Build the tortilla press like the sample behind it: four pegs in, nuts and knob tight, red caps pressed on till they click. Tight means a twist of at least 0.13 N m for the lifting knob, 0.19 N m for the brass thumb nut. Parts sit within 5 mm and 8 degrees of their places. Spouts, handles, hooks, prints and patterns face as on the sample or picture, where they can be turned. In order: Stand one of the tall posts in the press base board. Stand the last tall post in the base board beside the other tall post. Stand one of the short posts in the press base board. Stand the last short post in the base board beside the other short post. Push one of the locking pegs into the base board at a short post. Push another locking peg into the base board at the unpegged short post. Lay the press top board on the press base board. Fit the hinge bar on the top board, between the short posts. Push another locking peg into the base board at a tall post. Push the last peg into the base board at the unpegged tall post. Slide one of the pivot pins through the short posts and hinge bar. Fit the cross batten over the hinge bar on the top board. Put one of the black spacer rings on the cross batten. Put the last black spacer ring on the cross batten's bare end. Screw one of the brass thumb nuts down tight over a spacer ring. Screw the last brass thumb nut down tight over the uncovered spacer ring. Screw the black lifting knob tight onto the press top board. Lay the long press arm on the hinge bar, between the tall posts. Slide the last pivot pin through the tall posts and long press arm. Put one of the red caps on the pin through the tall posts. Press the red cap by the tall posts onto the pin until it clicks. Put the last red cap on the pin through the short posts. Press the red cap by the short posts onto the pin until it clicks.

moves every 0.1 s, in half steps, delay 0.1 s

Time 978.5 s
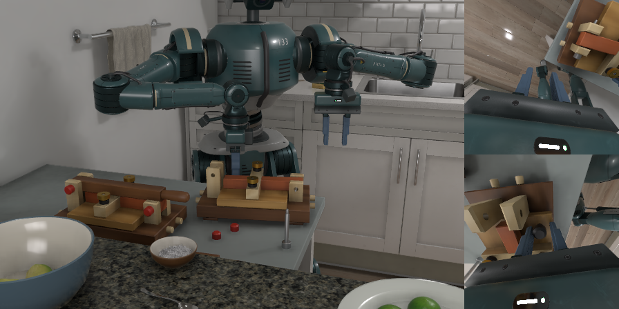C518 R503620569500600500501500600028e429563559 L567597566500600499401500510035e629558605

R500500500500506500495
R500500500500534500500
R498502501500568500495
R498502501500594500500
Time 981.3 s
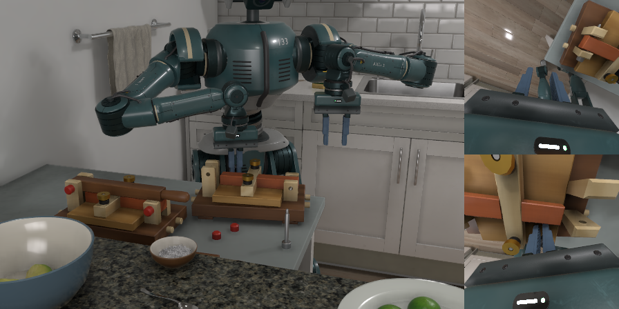C518 R503620568500600499401500488003e429577563 L566597566500600499401500510035e629558605

R502504506
R500500500500500500500
hold
hold
hold
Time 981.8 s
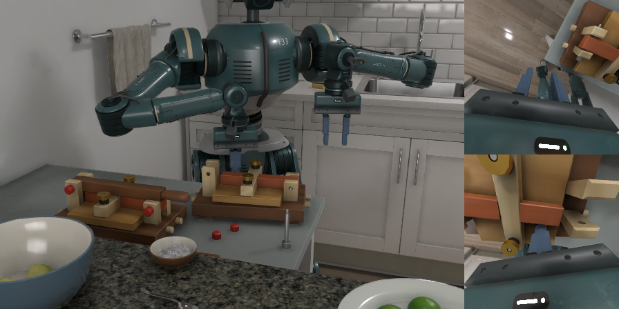C518 R503620568500600499401500489000e429577563 L567597566500600499401500510035e629558605

hold
R501480502
R501460502500500500540
R503438500500506500540e508456481
R504428502500512500540e507434477
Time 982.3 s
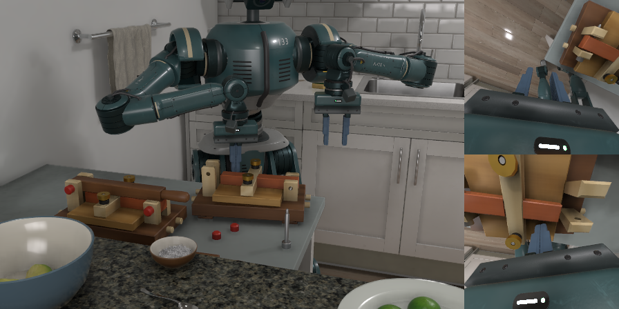C518 R503613569500600500400500490009e430573561 L567597566500600499401500510035e629558605

R511426501500518500536e513422474
R524434504500524500500e526426475
R542456508500528500500e546450474
R556482512500528500500
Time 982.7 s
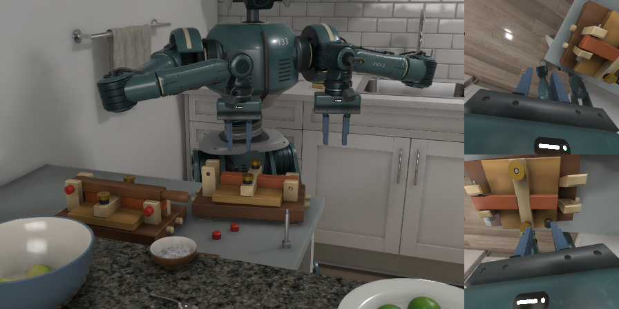C518 R507600569500600499400500504040e433561557 L567597566500600499401500510035e629558605

R549512510503522500500
R535530506502516499500
R518534504500508500500
R507526502500504500500
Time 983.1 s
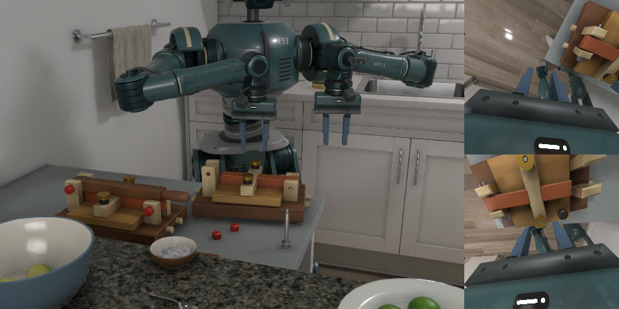C518 R516603571500600500402500518045e443560553 L567597566500600499401500510035e629558605

R503514500
hold
hold
hold
R500516500
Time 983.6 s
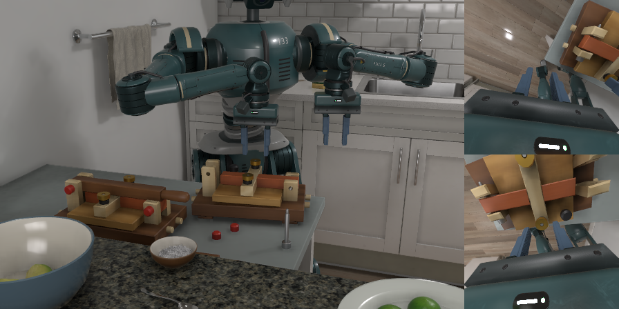C518 R516606571500600500402500519045e444562553 L567597566500600499401500510035e629558605

R499530498
R499540498499500498500
R499540498
R498538501
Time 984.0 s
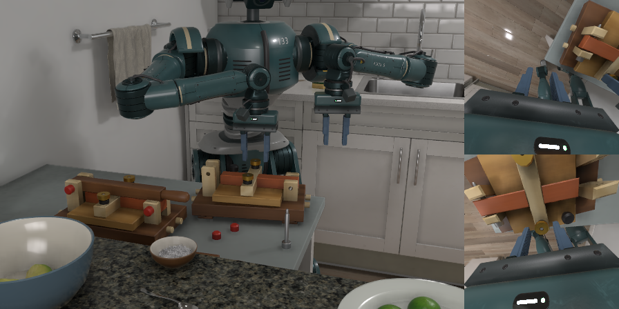C518 R516611571500600500402500519045e443565554 L567597566500600499401500510035e629558605

R500530500
R500522500
R500514500
hold
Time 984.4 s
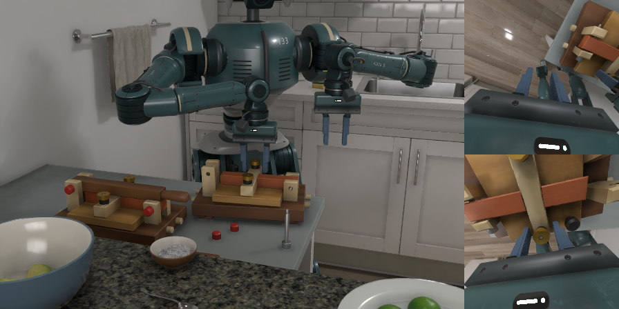C518 R516618571501600500402501519045e442569555 L567597566500600499401500510035e629558605

R500502500
R500500500500500500495
hold
R500500500
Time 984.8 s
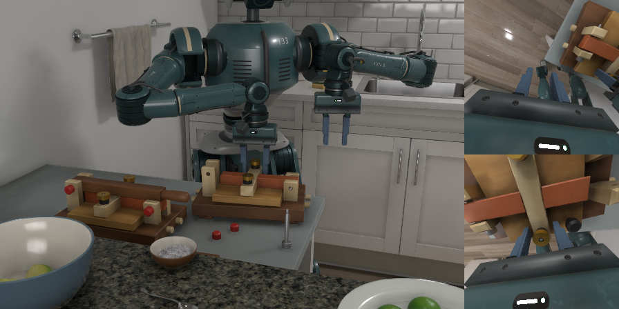C518 R516619571501600499402501519044e442569555 L567597566500600499401500510035e629558605

R500500500500500500495
hold
R500500500500500500495
hold
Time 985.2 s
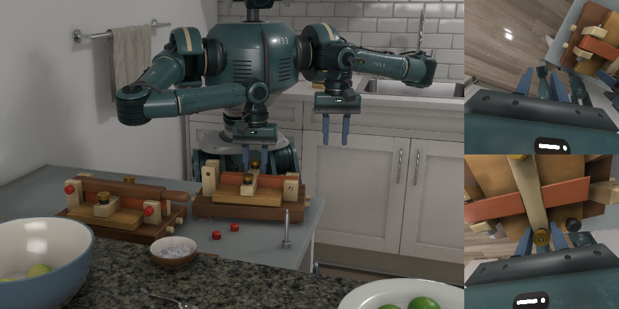C518 R516619571501600499402501519031e442569555 L567597566500600499401500510035e629558605

R500500500500500500495
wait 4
R498500497500496500500
R497500492500494500500
R495500491500492500500
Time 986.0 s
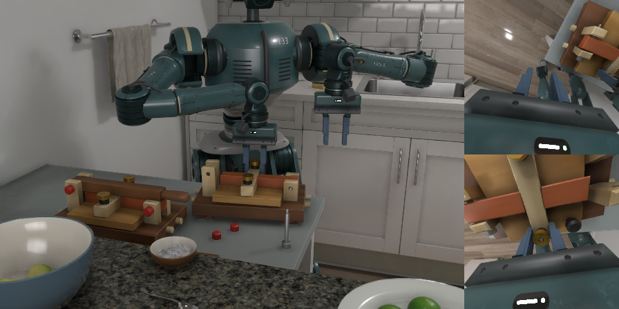C518 R516619570501600500402501518030e442569555 L567597566500600499401500510035e629558605

R494500489500490500500
R495500491500492500500
R496500495500496500515
hold
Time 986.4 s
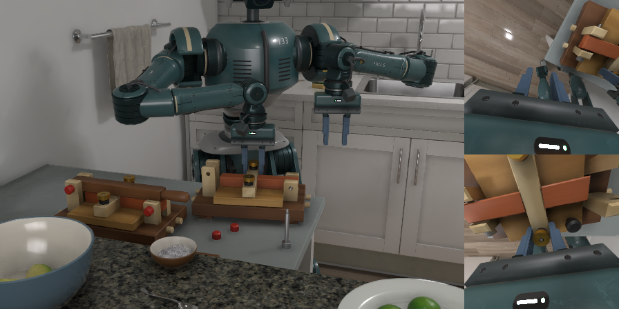C518 R515619569501600500401501512036e440568556 L567597566500600499401500510035e629558605

hold
hold
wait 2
R500476500
R500450497500500500507
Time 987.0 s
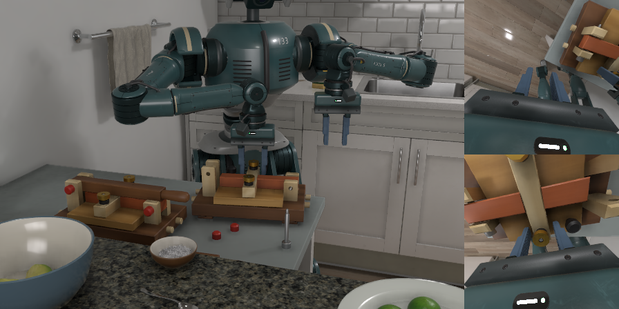C518 R515619569501600500401501512045e440568556 L567597566500600499401500510035e629558605

R495426484500498500500
R483422465500492500500
R466440435500480500500
R454468409500468500500
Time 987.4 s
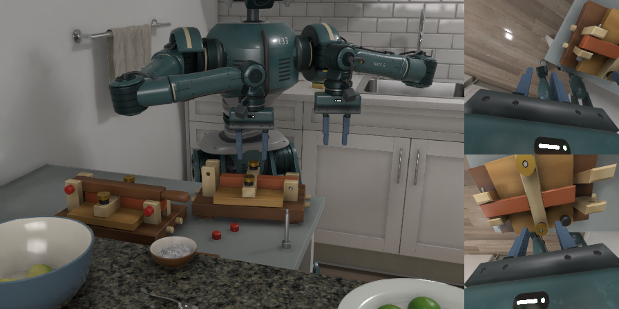C518 R513605565501600500400501510052e439562555 L567597566500600499401500510035e629558605

R447490397498456501500
R447500397498446501500
R448504398498442501500
R448506398500442500500
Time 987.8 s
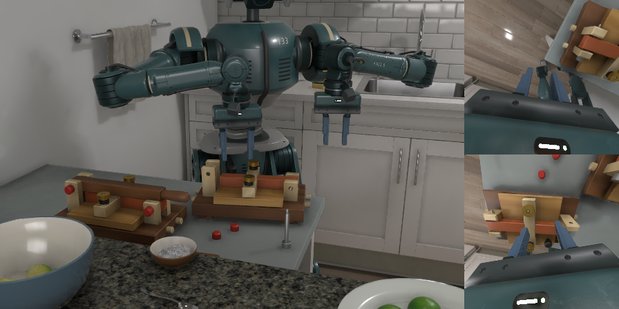C518 R503601545501600500402500480052e429559558 L567597566500600499401500510035e629558605

R447508397500442500500
R447508397498440501500
R448510398498440501500
R449514400498442501500
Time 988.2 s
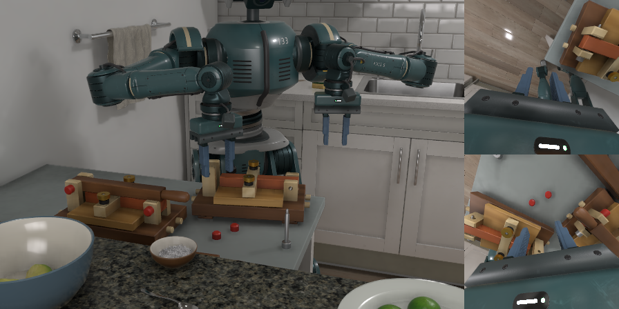C518 R491602524500600500419501442052e426558560 L567597566500600499401500510035e629558605

R449520400497442500500
R449526400497442500500
R450538402498446501500
R455548408498454501500
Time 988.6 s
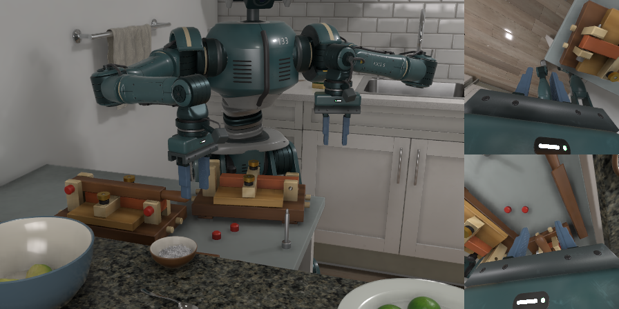C518 R480606503501600500449501414052e429558558 L567597566500600499401500510035e629558605

R466558428498468501500
R476560450498482501500
R489550473
R497536490
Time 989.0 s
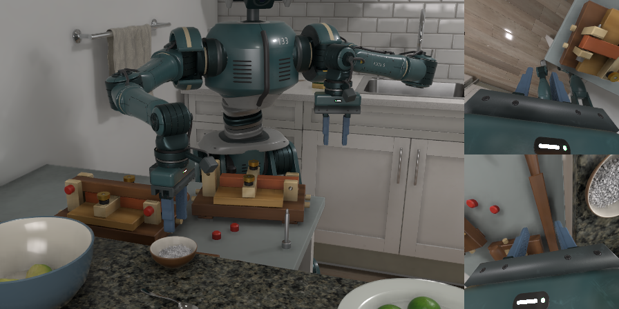C518 R472617487500600501471501404052e439561555 L567597566500600499401500510035e629558605

R502518496
R502508499
R503502500
hold
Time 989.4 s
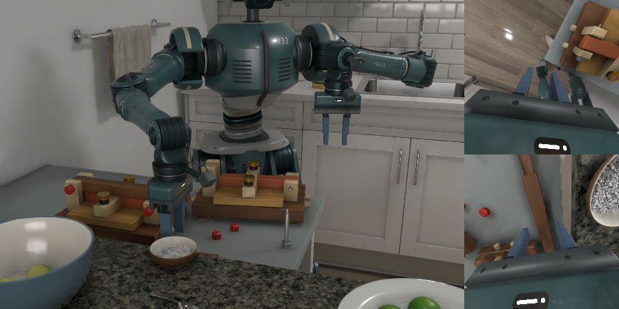C518 R472622486500600500472500404052e441563554 L567597566500600499401500510035e629558605

hold
hold
R500512500
R500526500499498498500
R500536500
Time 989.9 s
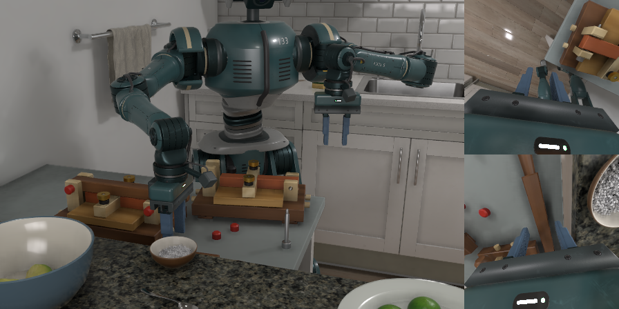C518 R472623486500600500472500404052e441563554 L567597566500600499401500510035e629558605

R500538500
R501536502
R500532500
R500524500
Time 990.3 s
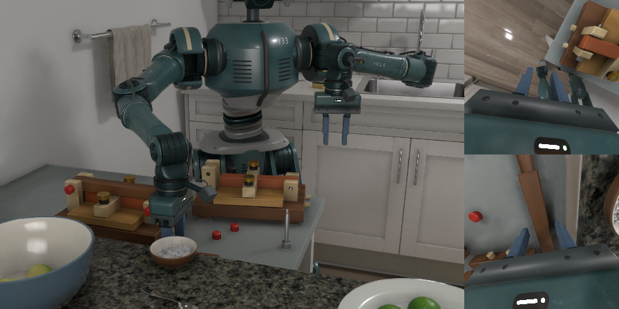C518 R472630486501600500473500404052e441567555 L567597566500600499401500510035e629558605

R500518500
R500510500
R500506500
hold
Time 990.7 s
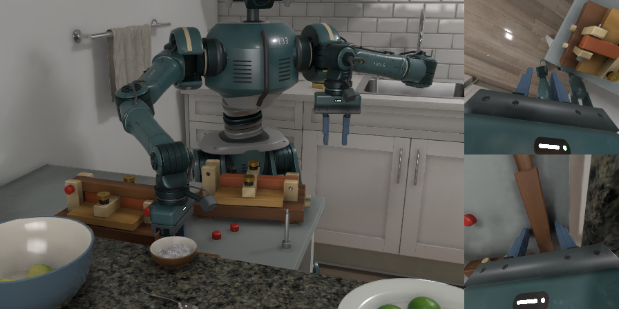C518 R472635486500600499473500404052e442568555 L567597566500600499401500510035e629558605

R500500500502500499495
hold
R500500500500500500495
R500500500500500500495
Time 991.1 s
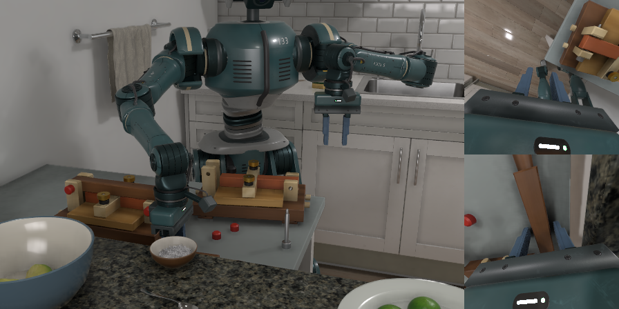C518 R472635486501600500473500404047e443569555 L567597566500600499401500510035e629558605

R500500500500500500495
R500500500500500500495
R502500499500500500495
R500500500500500500495
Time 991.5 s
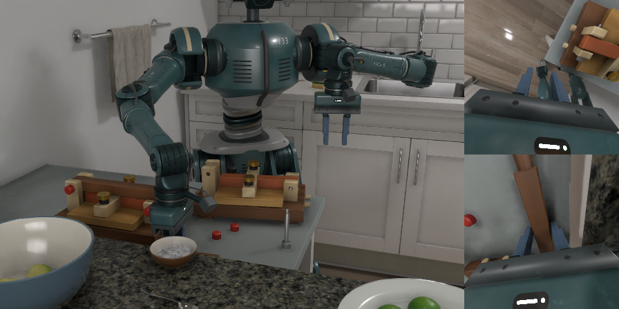C518 R472635486501600500473500404034e443569555 L567597566500600499401500510035e629558605

R500500500500500500495
R500500500500500500495
R500500500
hold
R500500500500500500495
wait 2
R500478500
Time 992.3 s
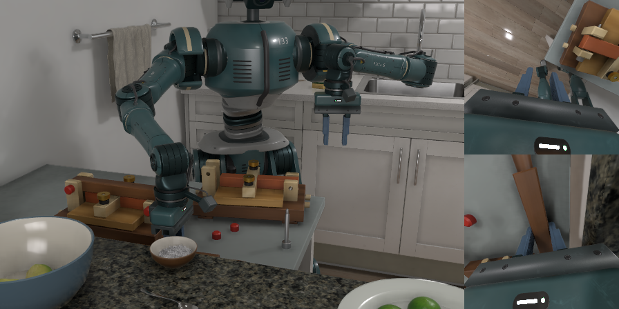C518 R472635486501600500473500404030e443569555 L567597566500600499401500510035e629558605

R501452502
R504422505
R508406514500498500500
R518398526
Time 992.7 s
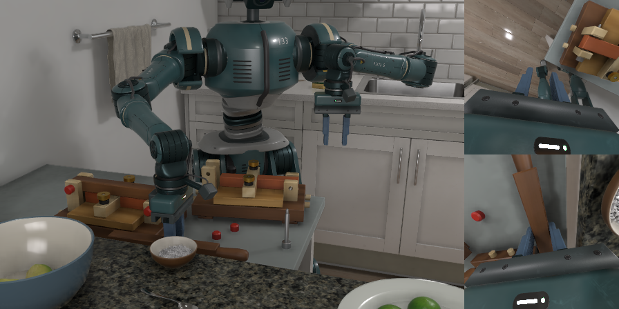C518 R472626486501600500473500404030e440565555 L567597566500600499401500510035e629558605

R529402540500496500500
R540416557500496500500
R549430571500496500500
R554446582503494500500
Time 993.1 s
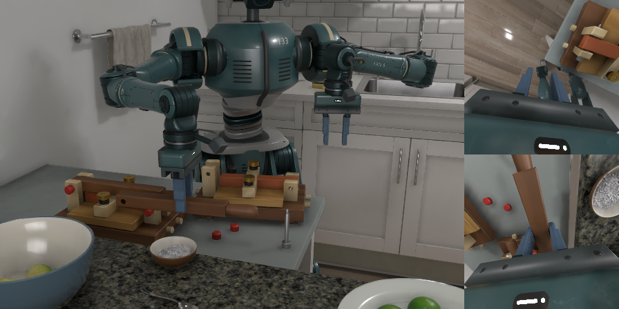C518 R478606495501600499475499403030e434557556 L567597566500600499401500510035e629558605

R559458588503494500500
R563472590e494490502
R565480592502496499500e502492499
R566488593502494499500e509494495
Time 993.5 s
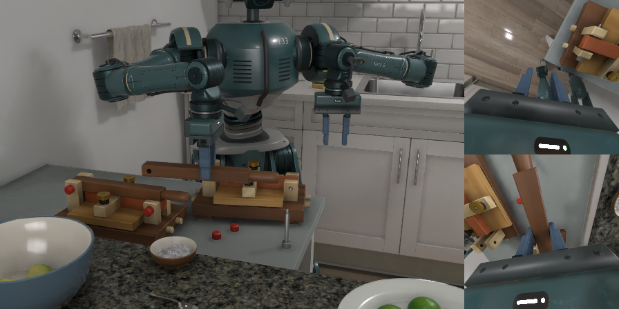C518 R490597512500600499479499402030e430555558 L567597566500600499401500510035e629558605

R566492593502494499500
R564494594500496500500
R564496594500496500500
R564502594502494499500
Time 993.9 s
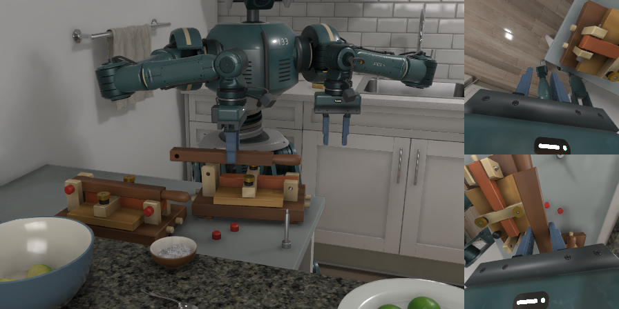C518 R503595532501600499482499402030e433554556 L567597566500600499401500510035e629558605

R563512590
R552524576
R539532556
R523530533
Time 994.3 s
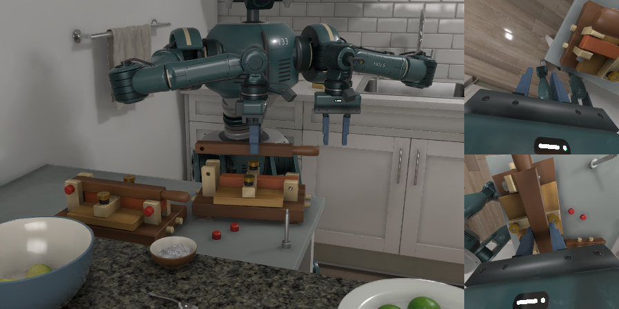C518 R517598551501600499485499401030e443557553 L567597566500600499401500510035e629558605

R508524514
R502514503
R501506502
hold
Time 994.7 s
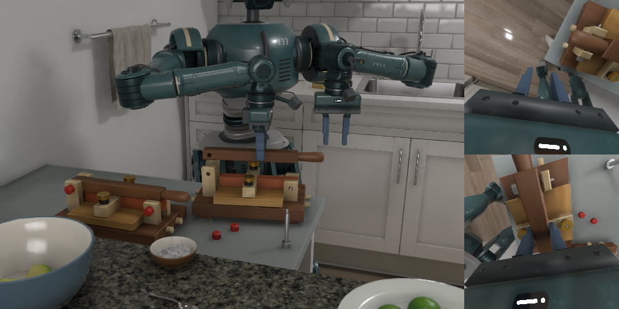C518 R519603554501600500485500401030e444558553 L567597566500600499401500510035e629558605

R500500500
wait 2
R500502500
R502506499
R502510499
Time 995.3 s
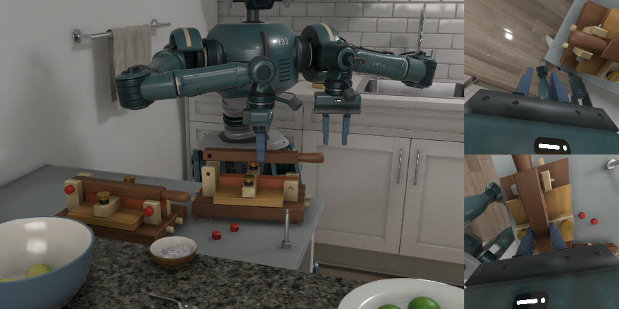C518 R519603554501600500485500401030e444559553 L567597566500600499401500510035e629558605

R502512499
R500512500
R500514500
R500518500
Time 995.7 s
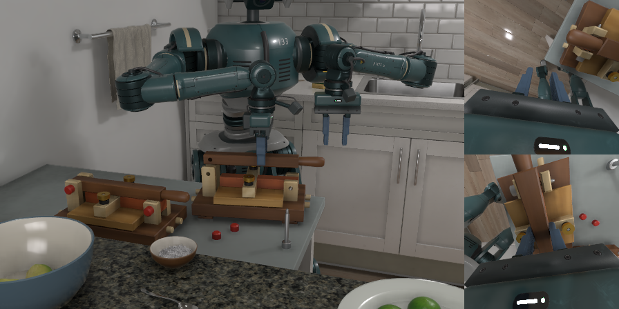C518 R520606554501600500485500401030e444560553 L567597566500600499401500510035e629558605

R499520498
R500520500
R500516500
R500510500
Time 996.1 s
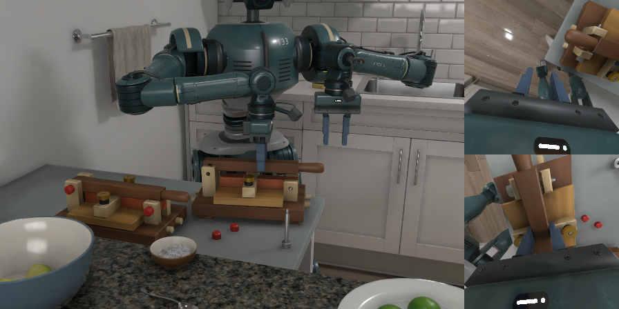C518 R520610554501600500485500401030e444562553 L567597566500600499401500510035e629558605

R500506500
hold
hold
hold
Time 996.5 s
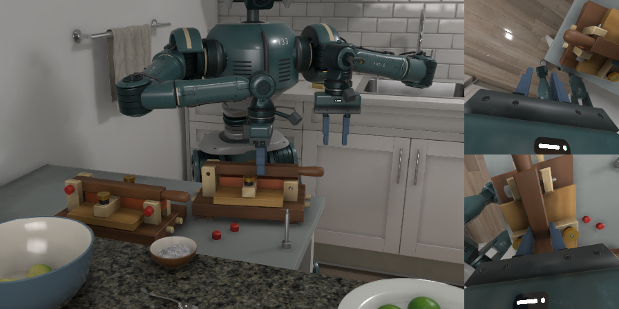C518 R520612554501600500485500401030e444563553 L567597566500600499401500510035e629558605

R500500500
R500504500
R500506500
R501508502
R501508502
R500508500500500500514
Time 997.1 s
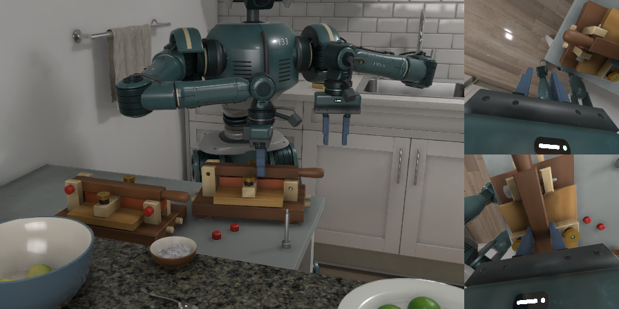C518 R520613554501600500485500401030e444564554 L567597566500600499401500510035e629558605

hold
hold
hold
hold
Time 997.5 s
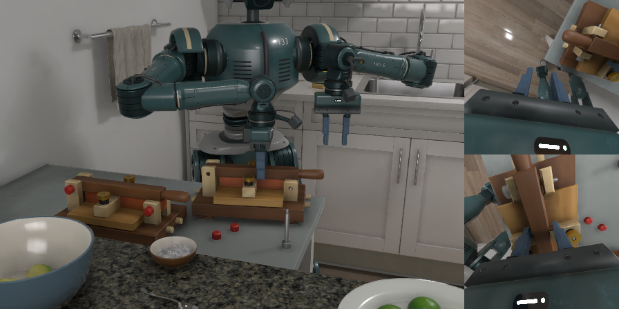C518 R520614554501600500485500401044e444564554 L567597566500600499401500510035e629558605

hold
R500478500
R500454500
R500436500
R500434500
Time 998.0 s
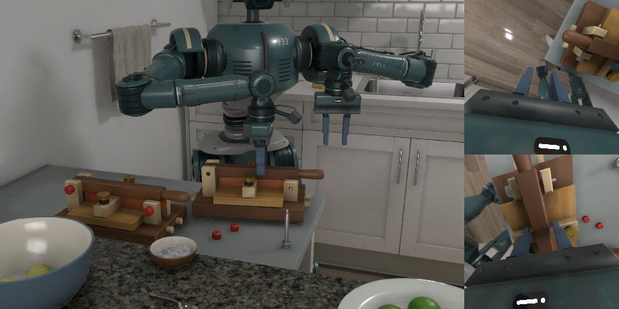C518 R520609554501600500485500401044e444562553 L567597566500600499401500510035e629558605

R500448500
R500468500
R500484500
R500494500
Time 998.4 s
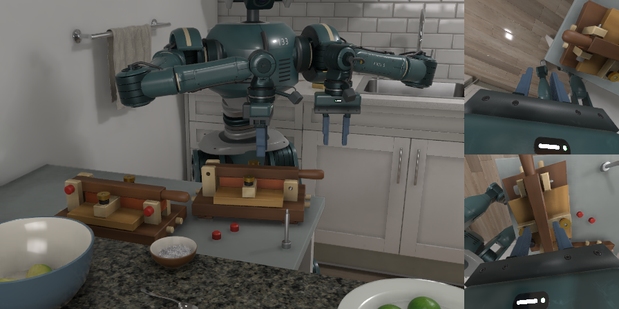C518 R520599554501600500485500401044e445557553 L567597566500600499401500510035e629558605

R500498500
hold
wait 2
B500501498
B499503493
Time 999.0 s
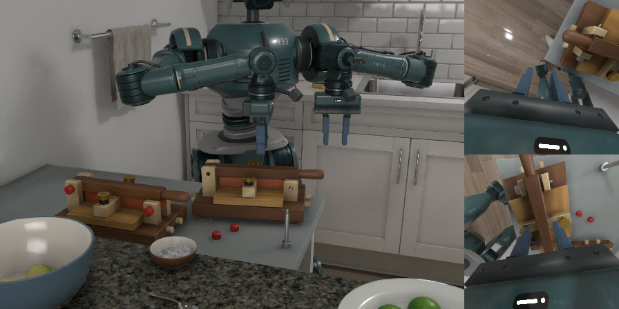C518 R520598554501600500485500401044e445556553 L567597566500600499401500510035e629558605

B499505485
B499508476
B499512467
B498515460
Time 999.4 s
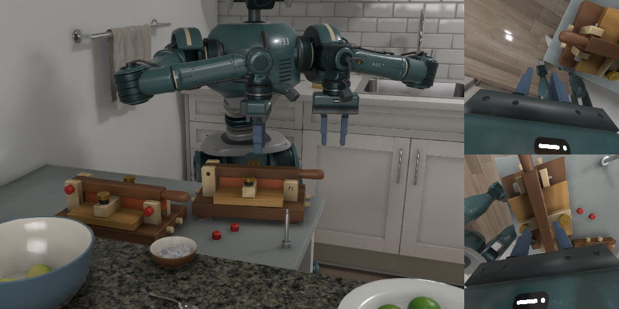C518 R517598555501600500481500402044e442556556 L565597565500600499401500514035e629558602

B497518453
B497520446
B497522439
B497524433
